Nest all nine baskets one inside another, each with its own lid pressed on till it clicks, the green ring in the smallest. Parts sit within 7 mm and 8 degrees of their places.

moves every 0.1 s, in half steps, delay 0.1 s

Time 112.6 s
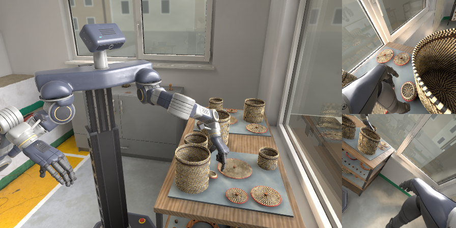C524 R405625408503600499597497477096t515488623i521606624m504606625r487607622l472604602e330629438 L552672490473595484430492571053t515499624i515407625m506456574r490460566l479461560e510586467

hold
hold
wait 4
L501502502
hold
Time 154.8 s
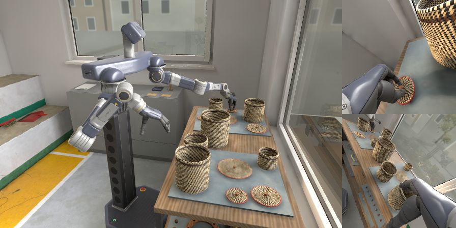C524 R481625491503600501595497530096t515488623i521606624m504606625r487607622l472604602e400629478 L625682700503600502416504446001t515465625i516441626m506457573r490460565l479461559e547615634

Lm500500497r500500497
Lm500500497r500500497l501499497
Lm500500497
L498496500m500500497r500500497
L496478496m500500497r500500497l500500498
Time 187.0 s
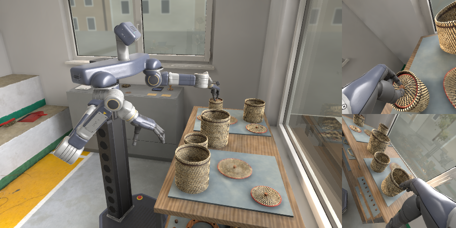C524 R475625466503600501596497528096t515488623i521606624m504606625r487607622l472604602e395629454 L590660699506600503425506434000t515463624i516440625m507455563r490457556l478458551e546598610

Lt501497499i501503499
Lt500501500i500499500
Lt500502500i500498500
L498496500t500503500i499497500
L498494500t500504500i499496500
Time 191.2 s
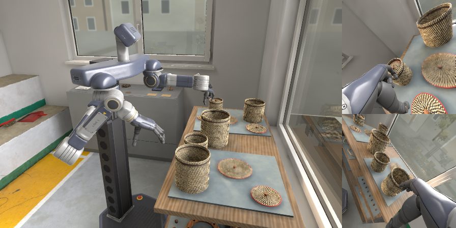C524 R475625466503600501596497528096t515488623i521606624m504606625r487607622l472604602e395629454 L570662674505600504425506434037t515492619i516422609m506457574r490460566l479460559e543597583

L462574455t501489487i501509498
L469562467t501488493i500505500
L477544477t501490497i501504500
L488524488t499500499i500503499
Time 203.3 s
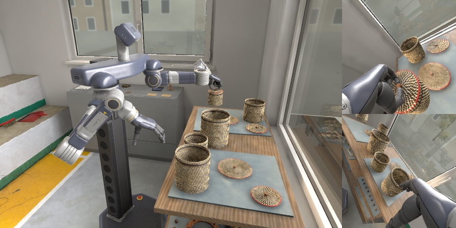C524 R476625466503600501596497529096t515488623i521606624m504606625r487607622l472604602e395629454 L584634677507600501401507490002t518466606i518442608m507455563r490457556l478458551e546589602

L464446405498508502500e487474418
L468444407498508502500e483472423
L466450409498508502500e477476419
L466446409500508500500
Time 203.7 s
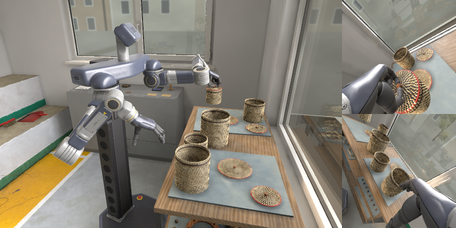C524 R475625466503600501596497528096t515488623i521606624m504606625r487607622l472604602e395629454 L577622656507600500400507496002t518466606i518442608m507455563r490457556l478458551e542584584

L466446407500508500500
L468446407498508502500
L468450407498508502500e455482426
L466452407498508500500e449484426
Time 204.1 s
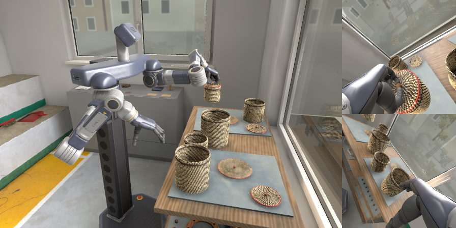C524 R475625466503600501596497528096t515488623i521606624m504606625r487607622l472604602e395629454 L570612636507600500400507502002t518466606i518442608m507455563r490457556l478458551e534580567

L466456405500508500500e441490426
L466462403500510502500e423476419
L466472401498510502500e417486421
L464480401498508500500e417510429
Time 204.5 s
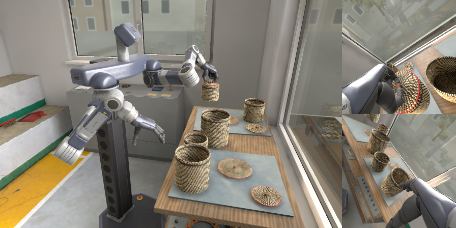C524 R475625466503600501596497528096t515488623i521606624m504606625r487607622l472604602e395629454 L563604614507600499401507508002t518466606i518442608m507455563r490457556l478458551e518577551

L464486399500508500500e401514430
L466492399500508500500e387512434
L464496399500508500500e392528448
L464498399498508502500e400544458
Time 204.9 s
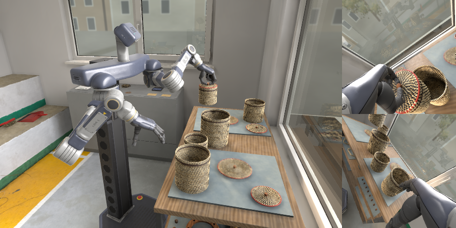C524 R475625466503600501596497528096t515488623i521606624m504606625r487607622l472604602e395629454 L555602591507600500401507514002t519466606i518442608m507455563r490457556l478458551e495582537

L464498399498508502500e407552470
L466498401500508500500e407552480
L466502401500508500500e410552490
L466508401498508500500e416552497
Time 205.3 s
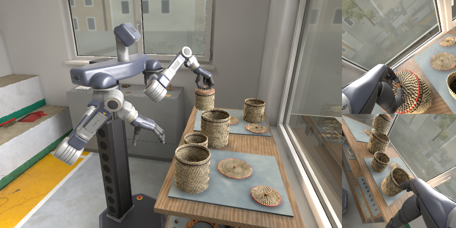C524 R475625466503600501596497528096t515488623i521606624m504606625r487607622l472604602e395629454 L547603568507600499402507520002t519466606i518442608m507455563r490457556l478458551e475594532

L466516405498508500500e424554505
L466524409498508500500e428556511
L468534413498508500500e435558517
L471544417500508502500e443558520
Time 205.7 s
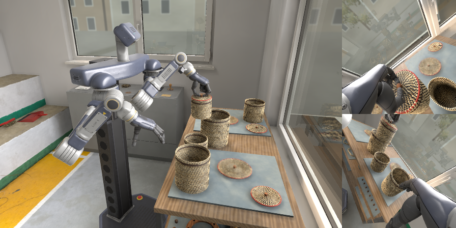C524 R475626466503600501596497528096t515488623i521606624m504606625r487607622l472604602e395629454 L540608547507600498404507526002t519466606i518442608m507455563r490457556l478458551e458607534

L475548427500506500500e451556524
L478548439498506500500e459550524
L482542453498506500500e471540521
L487532467e479528517
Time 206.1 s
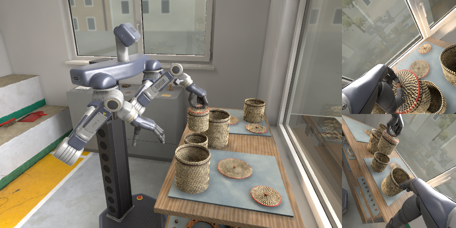C524 R475625466503600501596497528096t515488623i521606624m504606625r487607622l472604602e395629454 L536619533506600498405507530002t519466606i518443608m507455563r490457556l478458551e449618539

L491520478498502500500
L494512488
L498504496500502500500
L498498502
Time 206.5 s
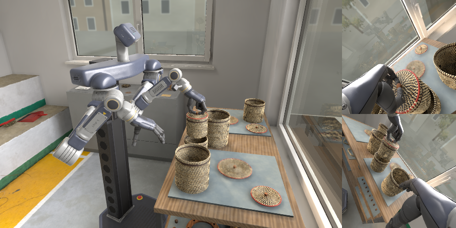C524 R475625466503600501596497528096t515488623i521606624m504606625r487607622l472604602e395629454 L534623529506600498405507531002t519466606i518443608m507455563r490457556l478458551e447621541

hold
hold
hold
hold
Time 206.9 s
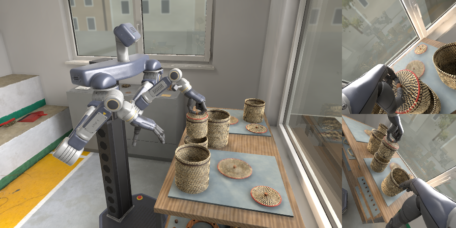C524 R475625466503600501596497528096t515488623i521606624m504606625r487607622l472604602e395629454 L534622529506600498405507531002t519466606i518443608m507455563r490457556l478458551e447620541

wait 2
L500496504
Lt499487492
hold
L498498504
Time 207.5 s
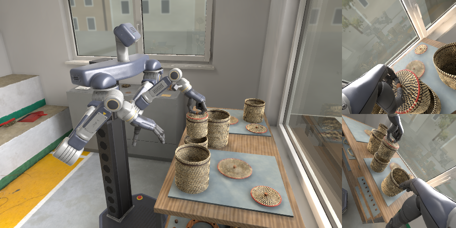C524 R475625466503600501596497528096t515488623i521606624m504606625r487607622l472604602e395629454 L535622529506600498405507531002t518466606i518442608m507455563r490457556l478458551e447620541

hold
hold
hold
L498510504
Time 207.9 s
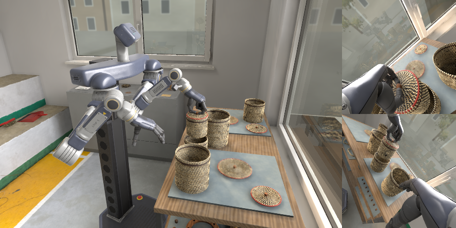C524 R475625466503600501596497528096t515488623i521606624m504606625r487607622l472604602e395629454 L534622529506600498405507531002t516466606i518442608m507455563r490457556l478458551e447620541

L496522506498500502500
L496526506
L496524504498500502500
L498522504
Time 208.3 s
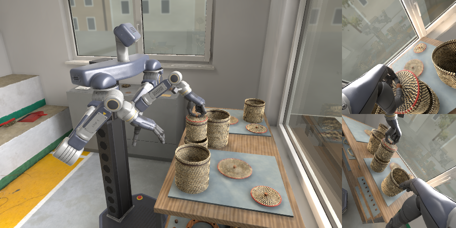C524 R475625466503600501596497528096t515488623i521606624m504606625r487607622l472604602e395629454 L534628530505600497405506531002t516466606i518442608m507455563r490457556l478458551e446624543

L498520504
L498512504t502487493
hold
hold
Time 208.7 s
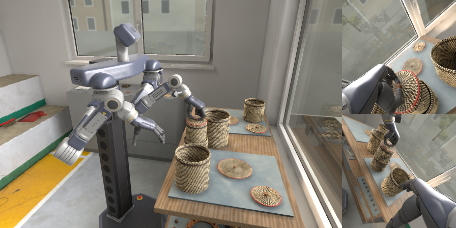C524 R475625466503600501596497528096t515488623i521606624m504606625r487607622l472604602e395629454 L534631530505600497405505531002t516466606i518442608m507455563r490457556l478458551e446627544

L500496502
hold
L498504502
L498524502
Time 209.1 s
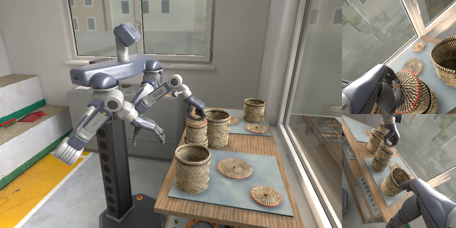C524 R475625466503600501596497528096t515488623i521606624m504606625r487607622l472604602e395629454 L534631529505600497405505531002t516466606i518442608m507455563r490457556l478458551e446627545

L498544504e487530523
L500562504e483540533
L500570504e486546539
L498570504e488546541
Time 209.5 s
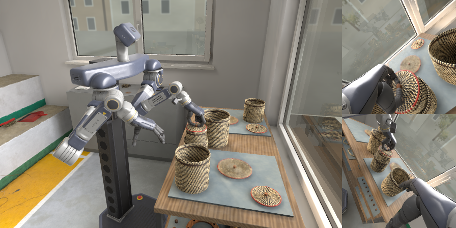C524 R475625466503600501596497528096t515488623i521606624m504606625r487607622l472604602e395629454 L534644529505600497405505531002t516466606i518442608m507455563r490457556l478458551e443635551

L498562502e489538536
L498544502
L498528502
L498520502t503487492
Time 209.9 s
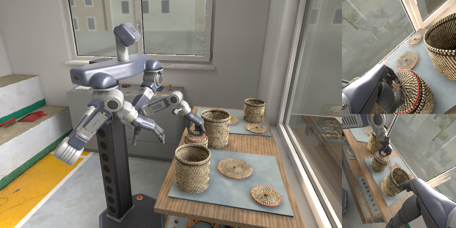C524 R475625466503600501596497528096t515488623i521606624m504606625r487607622l472604602e395629454 L534655529505600497405505531002t516466606i518442608m507455563r490457556l478458551e441642558

L500518504
L500516504
L498512502
L498508502
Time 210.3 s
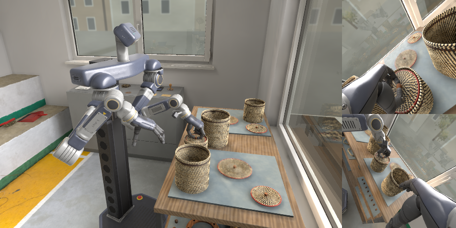C524 R475625466503600501596497528096t515488623i521606624m504606625r487607622l472604602e395629454 L534659529505600497405505531002t517466606i518442608m507455563r490457556l478458551e441644560

L498506504t501492496i502509495
L498500504t500499499i500502499
Lt500501500i500499500
L500498502t500503501i500497500
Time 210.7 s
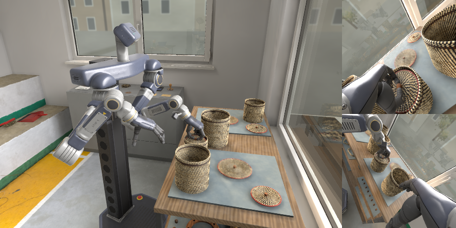C524 R475625466503600501596497528096t515488623i521606624m504606625r487607622l472604602e395629454 L534660529505600497405505531003t517466606i518442609m507455563r490457556l478458551e441644561

L500496502t500504500i500496500
L500494502t500506500i499493500m500500502r500501501l500501501
L500492504i499495500m500501505r500501502l500500503
L500484504t500501500i499497499m500500506r500502506l500501503
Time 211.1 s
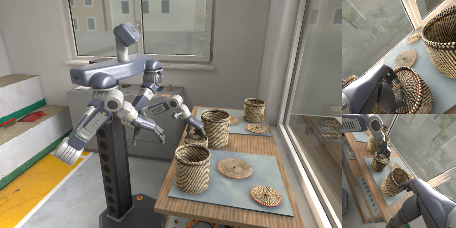C524 R475625466503600501596497528096t515488623i521606624m504606625r487607622l472604602e395629454 L534659529505600497405505531012t517472606i518435609m507455565r490458557l478459552e441644560

L498478504m500500506r500501504l501502506
L498476502m500500506r501503504l501501504
L498476502r501502503
L500482502m500501503r500501503l500500502
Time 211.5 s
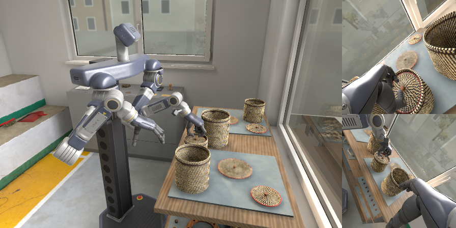C524 R475625466503600501596497528096t515488623i521606624m504606625r487607622l472604602e395629454 L534654529505600497405505531011t517471606i517435608m507456572r490461562l478460557e442642558

L500490502r500500502
hold
L498498504m500500501r500499502l501500501
hold
Ll501501501
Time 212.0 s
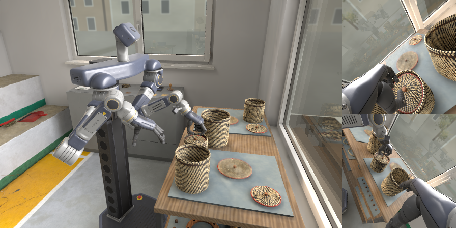C524 R475625466503600501596497528096t515488623i521606624m504606625r487607622l472604602e395629454 L534653530505600497405505531011t517471606i517435608m507457574r490460565l479460559e442641557

L502492504t500503500i500497500
L512474510e509480476
L529456519e526468459
L551448532e552460446
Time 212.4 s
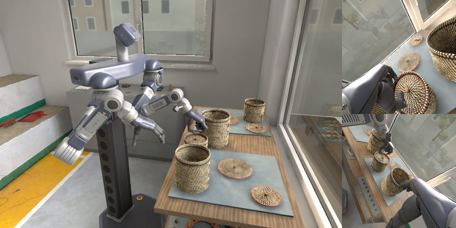C524 R475625466503600501596497528096t515488623i521606624m504606625r487607622l472604602e395629454 L537648531505600497405506531015t517474606i517432608m507457574r490460566l479461560e445637552

L570450543e572458441
L580456549e586458447
L584462551e592458456
L584468551500500498500
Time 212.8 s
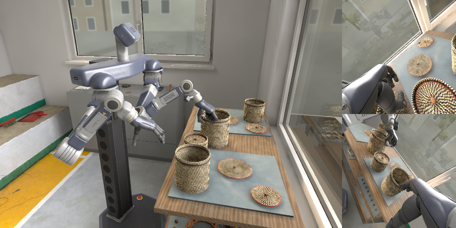C524 R475625466503600501596497528096t515488623i521606624m504606625r487607622l472604602e395629454 L554638541504600497405505531015t518474606i517432608m507457574r490460566l479461560e463627540

L584474551
L584480553
L586486553
L588492553e590470506
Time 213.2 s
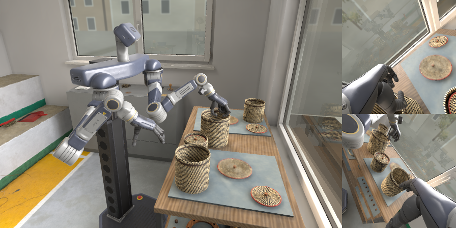C524 R475625466503600501596496528096t515488623i521606624m504606625r487607622l472604602e395629454 L573634551505600497405505532015t518474606i517432608m507457574r490460566l479461560e485621538

L588498555e589472514
L586504553e585480523
L586512553e579488531
L584520551e573490535
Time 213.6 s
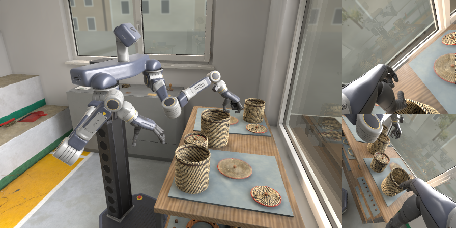C524 R475625466503600501596496528096t515488623i521606624m504606625r487607622l472604602e395629454 L592635563505600497405505532015t517474606i517432608m507457574r490460566l479461560e504615543

L582530551500500498500
L580540549
L578548547
L574554543
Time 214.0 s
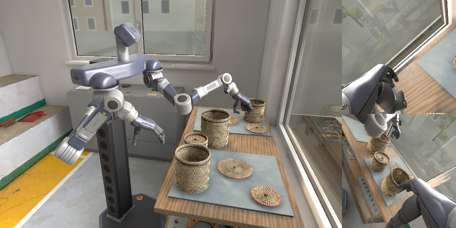C524 R475625466503600501596496528096t515488623i521606624m504606625r487607622l472604602e395629454 L611643573505600498405505532015t517474606i517432608m507457574r490460566l479461560e519615553

L564554537
L547544530e529504535
L531530521
L512514508
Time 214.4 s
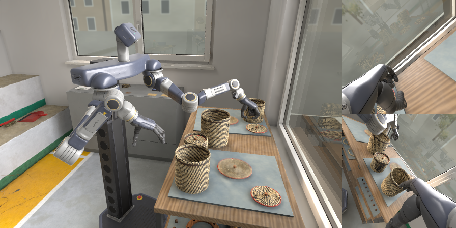C524 R475625466503600501596497528096t515488623i521606624m504606625r487607622l472604602e395629454 L622652580505600497405506532015t517474606i517432608m507457574r490460566l479461560e527616561

L500504502
hold
hold
hold
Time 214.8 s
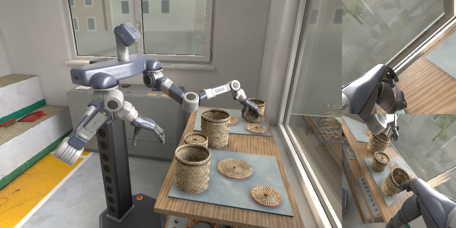C524 R475625466503600501596497528096t515488623i521606624m504606625r487607622l472604602e395629454 L622653580505600497405506532015t517474606i517432608m507457574r490460566l479461560e527616562

hold
B501498494
B503495482
B505490467
B506486454
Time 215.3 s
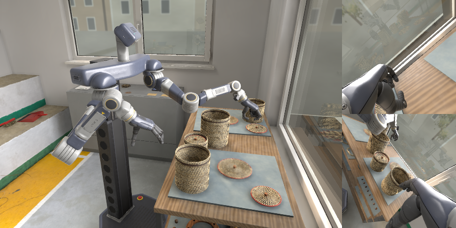C524 R472625464503600501597497525096t515488623i521606624m504606625r487607622l472604602e389629453 L623653572505600497406506535015t517474606i517432608m507457574r490460566l479461560e526616554

B507482444
L496496497 B509479435
B510478430
B509478428
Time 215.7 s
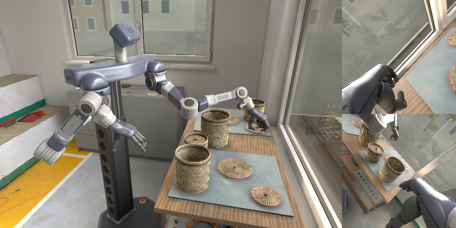C524 R451625448503600500600497507096t515488623i521606624m504606625r487607622l472604602e366629454 L619653527505600496414506551015t517474606i517432608m507457574r490460566l479461560e520616526

B509478430
B509479434
B508482442
B506485453
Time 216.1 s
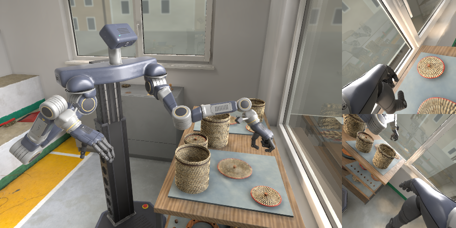C524 R423626436504600500599496486096t515488623i521606624m504606625r487607622l472604602e343629459 L604653479504600496427506568015t518474606i517432608m507457574r490460566l479461560e508616499

B504489466
B503494480
hold
hold
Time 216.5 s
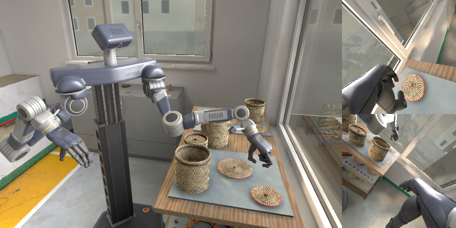C524 R410626433504600500597496477096t515488623i521606624m504606625r487607622l472604602e335629462 L594653459504600495433506574015t518474606i517432608m507457574r490460566l479461560e503616491

hold
hold
hold
hold
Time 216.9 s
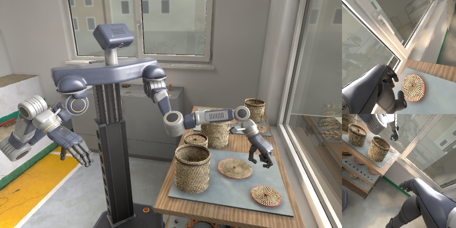C524 R411625433503600499597497478096t515488623i521606624m504606625r487607622l472604602e335629462 L595653460503600495433506574015t517474606i517432608m507457574r490460566l479461560e503616491

hold
hold
L506516499
L514534492
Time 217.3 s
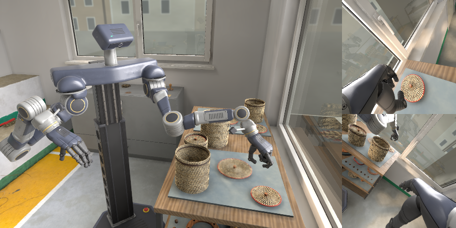C524 R411625433503600499597497478096t515488623i521606624m504606625r487607622l472604602e335629462 L595653459504600495433506574015t517474606i517432608m507457574r490460566l479461560e503617491

L522552486
L529564482
L530572479
L528568480
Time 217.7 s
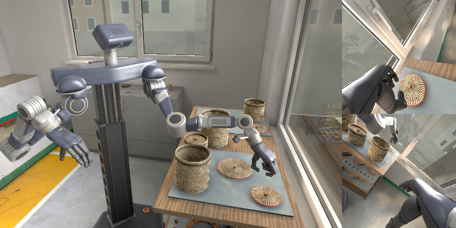C524 R411625433503600499597497478096t515488623i521606624m504606625r487607622l472604602e335629462 L600666455503600495433505574015t517474606i517432608m507457574r490460566l479461560e509620495

L522554486
L515538491
L507518496
L501504502
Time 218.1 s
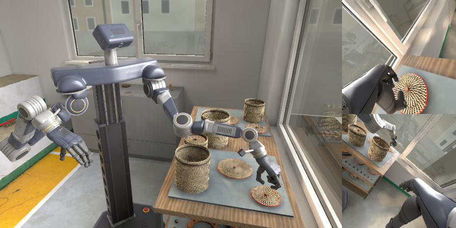C524 R411625433503600499597497478096t515488623i521606624m504606625r487607622l472604602e335629462 L605677452503600495433505574015t517474606i517432608m507457574r490460566l479461560e515622499

hold
hold
hold
hold
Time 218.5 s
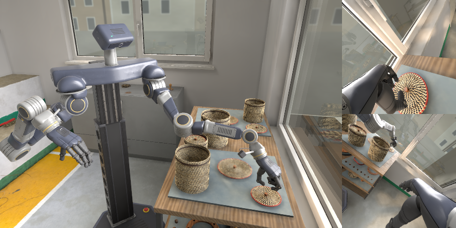C524 R411625433503600499597497478096t515488623i521606624m504606625r487607622l472604602e335629462 L605677452503600495433506574015t517474606i517432608m507457574r490460566l479461560e514622499

L498514501
L500530500t500496500i500504500
L501534502t500495500i500505500e508504509
L501532502
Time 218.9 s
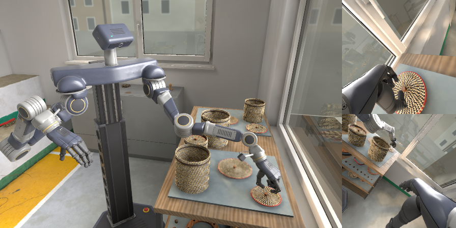C524 R411625433503600499597497478096t515488623i521606624m504606625r487607622l472604602e335629462 L605682452503600495433506574011t518471606i517434608m507457574r490460566l479461560e515623500

L499530503i501505500
L499526503i501505500
L499514503t500499500i501505500
Lt500498500i500505500
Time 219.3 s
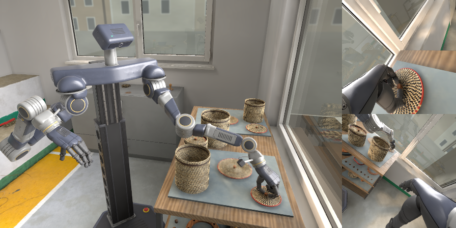C524 R411625433503600499597497478096t515488623i521606624m504606625r487607622l472604602e335629462 L605687452503600495433506574005t518469606i518440608m507457574r490460566l479461560e517625502

Lt500497500i500505500
Lt500497500i499500500
Lt500499499i500502498
Lt500496498i501505497m500500497r500499498l500500498
Lt501493496i502509495r500500497
Lm500500497l501500497
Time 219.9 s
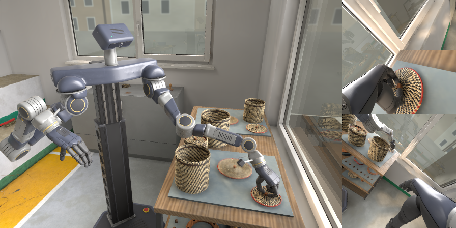C524 R411625433503600499597497478096t515488623i521606624m504606625r487607622l472604602e336629462 L605687452504600495433506574002t518467605i518442607m507456573r490460565l479461559e517625502

L497496502t501492496i502509495m500500497r500500497
L492480503i502510495m500500497r500500497l501499497
L483462506t501490496i502511495m500500497
L462446514m500500497r500500497l500500498
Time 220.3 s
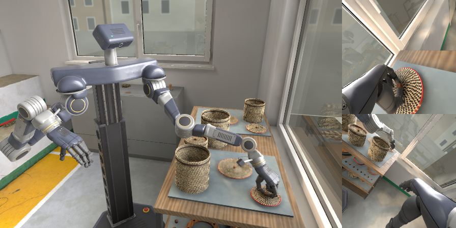C524 R411625433503600499597497478096t515488623i521606624m504606625r487607622l472604602e335629462 L604685452503600495433506574002t518466606i520442608m507456569r490460561l479461555e513625500

L440442521502500499500t501490495i501511494m500500497l500500498
L427444526e418506466
L422448527500500500500m500500497r500499498l500499498e419504472
L422452527e425504481
